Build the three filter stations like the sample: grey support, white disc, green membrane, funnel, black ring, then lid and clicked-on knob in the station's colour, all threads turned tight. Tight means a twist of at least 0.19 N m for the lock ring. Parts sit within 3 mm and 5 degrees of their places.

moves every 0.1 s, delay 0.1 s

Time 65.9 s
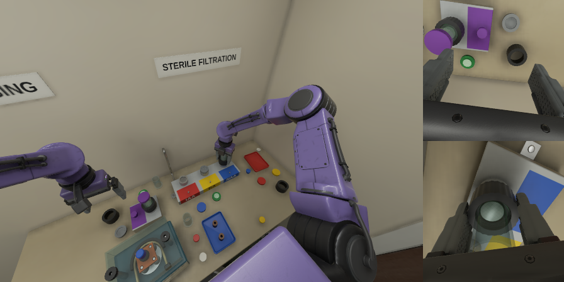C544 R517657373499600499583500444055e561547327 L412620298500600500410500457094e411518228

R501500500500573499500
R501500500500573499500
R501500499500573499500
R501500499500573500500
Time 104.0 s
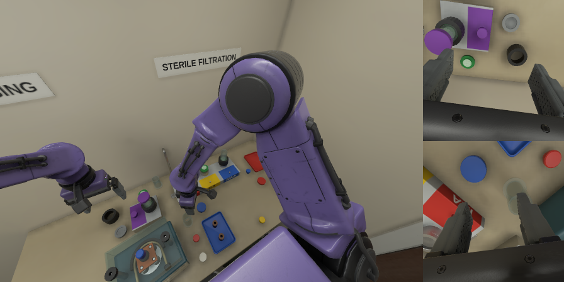C544 R478651306501600500496500400056e516522294 L412620298500600500410500457094e411518228

R489514479
hold
hold
hold
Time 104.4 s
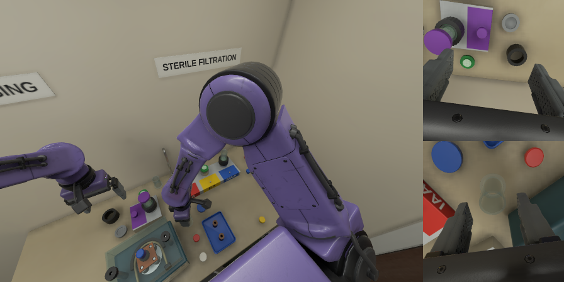C544 R475655300500600500506500400056e510525290 L412620298500600500410500457094e411519228

hold
hold
R499513501
R499524502e487519512
R499530502e484523515
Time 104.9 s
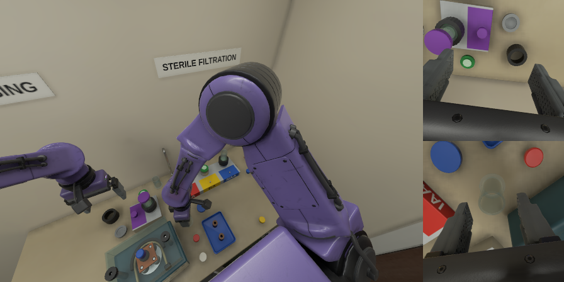C544 R474656299500600500506500400056e509525291 L412620298500600500410500457094e411519228

R499526501
R499516501
hold
R500503499500500500500
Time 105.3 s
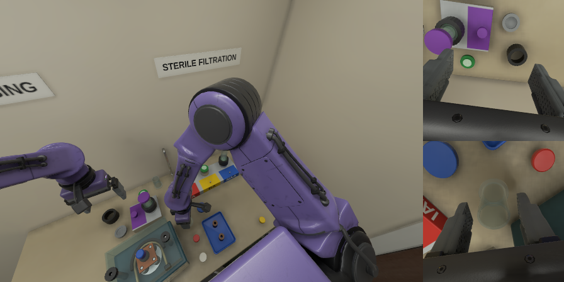C544 R474664300500600500506500400056e505531294 L412620298500600500410500457094e411518228

R500501499500500500474
hold
R500500500
hold
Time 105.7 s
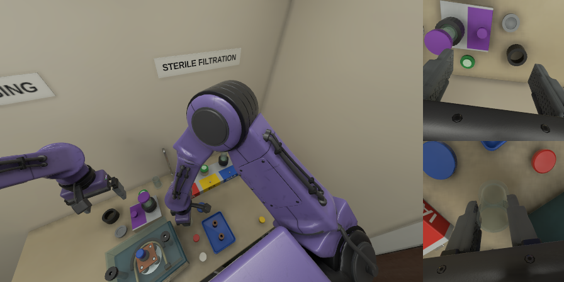C544 R474665300500600500506500400034e504532295 L412620298500600500410500457094e411519229

hold
hold
R502487505500501500500
R503473511500503500500
R506456523500505500500
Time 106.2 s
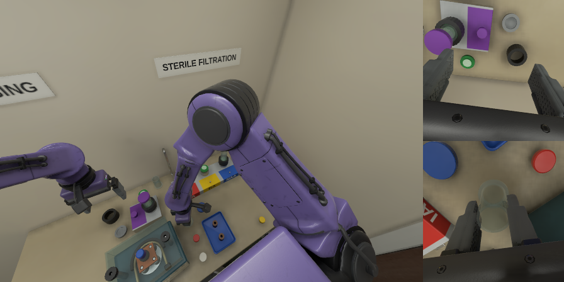C544 R474664300500600500506500400034e505532295 L412620298500600500410500457094e411519228

R510447533500508500500
R514447546500511500500
R516452556499514500500
R518463564499517499500
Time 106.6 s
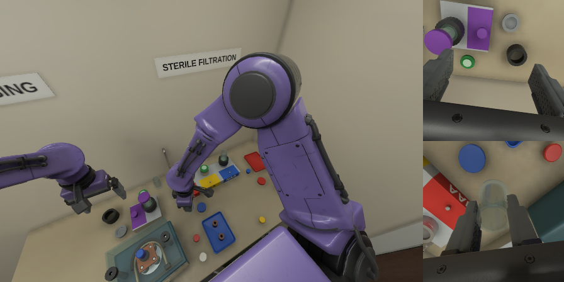C544 R477648311500600500497500400034e518523297 L412620298500600500410500457094e411519228

R519472570500518499500
R521478574500519499500
R521481575501519500500
R522482575501519500500
